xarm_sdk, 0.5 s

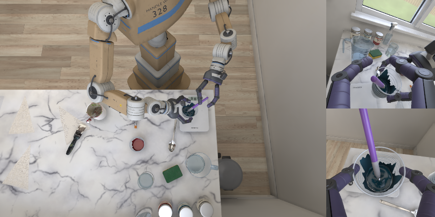R 478 -240 1105, 49 59 -64, 77 -64 0, 69, tips 0 -45 146, 0 40 142. L 510 -192 1199, 43 -86 -28, -77 -51 39, 28, tips 0 23 146, 0 -22 146. Camera 534 -483 2028, -16 17 -97, 71 71 0
right.set_servo_cartesian([478.3, -240.2, 1105.3, 179.7, -49.8, 50.8])
right.set_gripper_position(464)
right.move_thumb(0.0, -45.4, 146.2)
right.move_index(0.0, 40.1, 142.1)
left.set_servo_cartesian([509.6, -192.0, 1198.7, 125.4, -61.5, -5.6])
left.set_gripper_position(190)
left.move_thumb(0.0, 23.0, 146.4)
left.move_index(0.0, -21.7, 146.4)

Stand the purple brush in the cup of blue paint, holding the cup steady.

right.set_servo_cartesian([478.1, -241.5, 1105.4, 179.7, -49.8, 50.8])
right.set_gripper_position(365)
right.move_thumb(0.0, -40.0, 146.0)
right.move_index(0.0, 33.2, 141.6)
left.set_servo_cartesian([501.5, -176.8, 1204.0, 125.4, -61.5, -5.5])
left.set_gripper_position(232)
left.move_thumb(0.0, 26.0, 145.4)
left.move_index(0.0, -25.8, 146.4)
